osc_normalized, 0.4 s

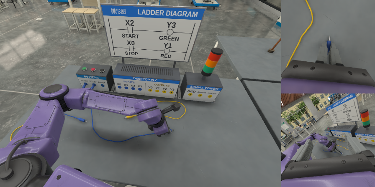R 341 -272 1169, 42 91 -7, 84 -42 -34, 94. L 403 -2 818, 23 -41 -88, -88 -48 0, 11. Base. Head 20 48. Camera 124 26 1353, 63 22 -75, 33 -94 0

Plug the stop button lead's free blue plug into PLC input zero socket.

[0.000, 0.000, 0.000, 0.000, 0.000, 0.000, -1.00, 0.007, 0.027, 0.108, 0.000, 0.001, 0.028, 1.00, 0.000, 0.000, 0.000, 0.000, 0.000]
